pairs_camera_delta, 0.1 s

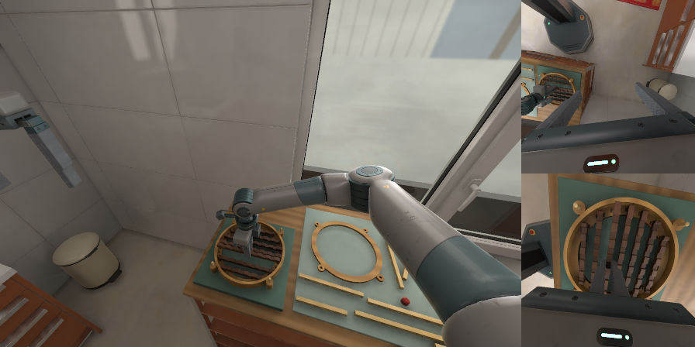R -47 296 724, 0 81 59, 26 -57 78, 11. L -452 16 384, 0 81 59, -100 4 -6, 128. Base. Camera 740, 0 -81 -59

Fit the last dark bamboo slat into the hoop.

R: position x=+0 y=+6 z=+3 grip=-11 | L: position x=+0 y=+0 z=+0 rotation rx=+0.1 ry=+0.0 rz=+0.0 | base forward=+0 left=+0 turn_left=+0.0
